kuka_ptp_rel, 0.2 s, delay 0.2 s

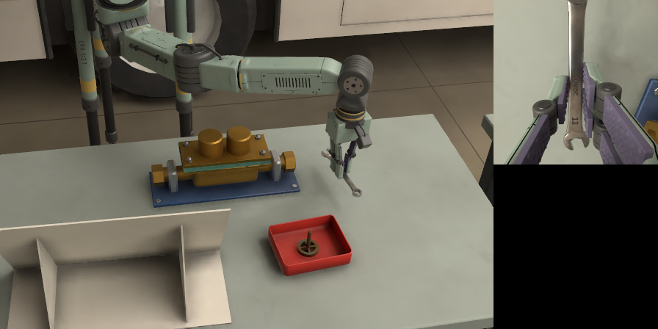R joints -28 103 -90 47 -80 99 56, 640 531 63, 0 0 -100, 34 -94 0, 13. Torso joints 603. Base. Camera 1891 253 1130, -76 4 -65, 2 100 3

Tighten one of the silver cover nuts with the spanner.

PTP_REL {A1 4.89, A2 1.70, A3 2.13, A4 4.20, A5 0.97, A6 1.78, A7 -14.32}
GRIP(0.0)
